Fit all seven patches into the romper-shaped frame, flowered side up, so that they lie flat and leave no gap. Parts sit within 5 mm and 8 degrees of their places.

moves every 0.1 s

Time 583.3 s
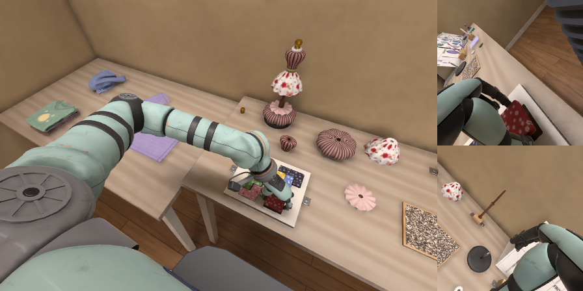C551 R660564250501600502550498587080t513490603i518589604m503589605e620547166 L537633303498600503413497548030t513490605i513431605m505463553e446574335 E529548

L499500500
L500502501
Lt502488499i500512499
L499500500
L499502499
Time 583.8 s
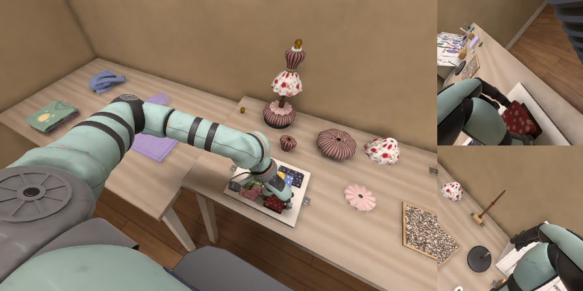C551 R660564250500600502550498587080t513490603i518589604m503589605e620547166 L537634303498600502412497548030t514490605i512431605m505463553e446575335 E529548

L499504499
L499504500
L499503500
hold
hold
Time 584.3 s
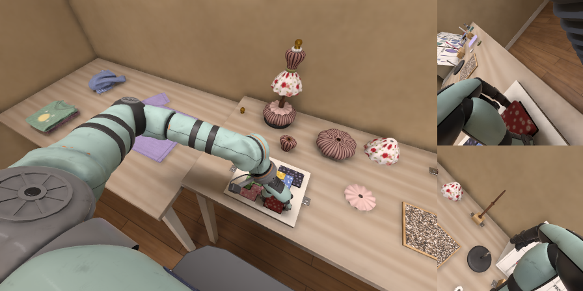C551 R660564250500600502550498587080t513490603i518589604m503589605e620547166 L537636303498600502412497548030t514490605i512431605m505463553e447576334 E529548

L499498499501503500500
L499498498501504500500
L499499498500503500500
L499500500t499488499
L499500500
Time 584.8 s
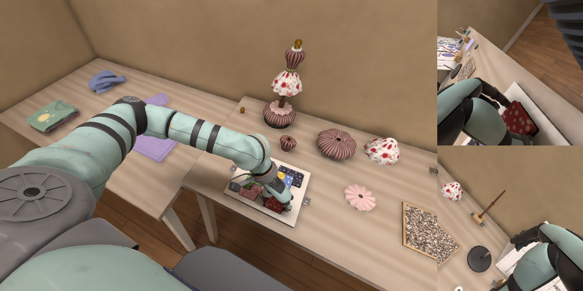C551 R660564250500600502550498587080t513490603i518589604m503589605e620547166 L537636303498600503415497552030t514490605i512431605m505463553e447576335 E529548

hold
hold
L498500500500499500500
L498500500500498500500t500491499i501509499
Lt500497500i500503500
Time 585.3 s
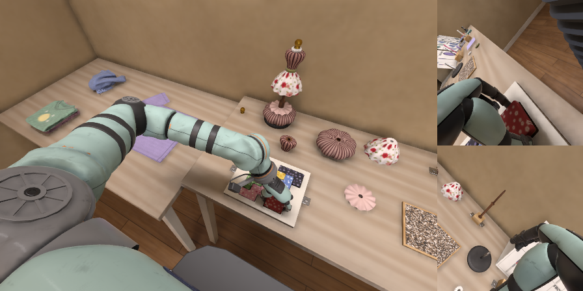C551 R660564250500600502550498587080t513490603i518589604m503589605e620547166 L537636303499600503414497551030t513490605i512431605m505463553e447576335 E529548

Lt500501500i500499500
Lt500501500i500499500
Lt500502500i500498500
Lt500502500i500497500
Lt500505500i500494500m500500501
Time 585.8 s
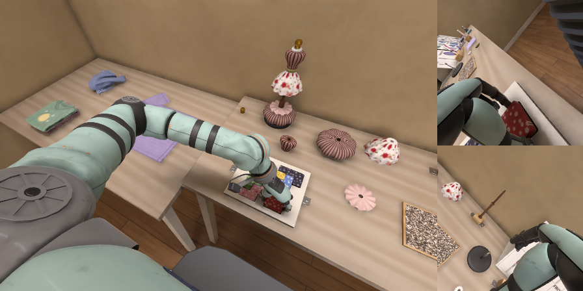C551 R660564250501600502550498587080t513490603i518589604m503589605e620547166 L537637303499600503414497551034t513493605i512430605m505463553e447576334 E529548

Lt500505500i500493500m500501505
Lt500503500i500493500m500502506
L499499499i501495500m500501506
Lm500500505
hold
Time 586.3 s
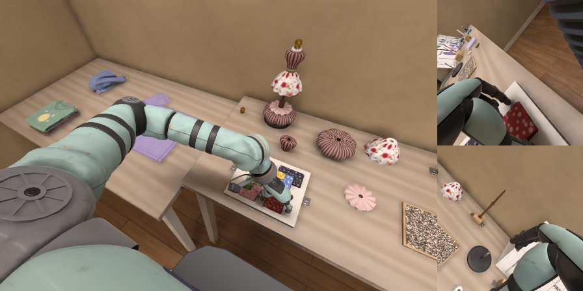C551 R660564250500600502550498587080t513490603i518589604m503589605e620547166 L537637303498600503414497551041t513497605i513422605m505464561e447576334 E529548

Li501500500
Lt500498500i500502500
Lt500494500i500507501m500499499
L499497500t500490500i500512501m500500497
L499495500t500490500i500512500
L499489500t500505500i500497499m500500502
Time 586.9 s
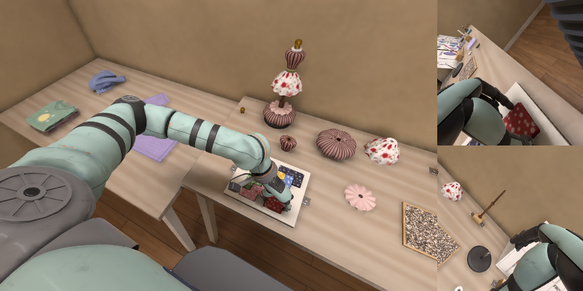C551 R660564250500600502550498587080t513490603i518589604m503589605e620547166 L537635303498600503414497551027t513488605i513433606m505464559e447576335 E529548

L498482501
L499472502
L500463504
L498461513
L496464523
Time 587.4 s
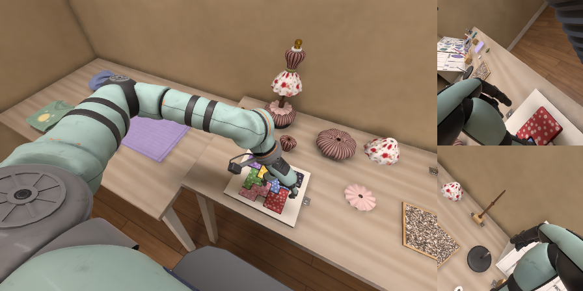C551 R660564250500600502550498587080t513490603i518589604m503589605e620547166 L537618308499600503414497551040t513497605i513425605m505463562e446565338 E529548

L496473532
L497483538
L498491538
L499496536
L498499530
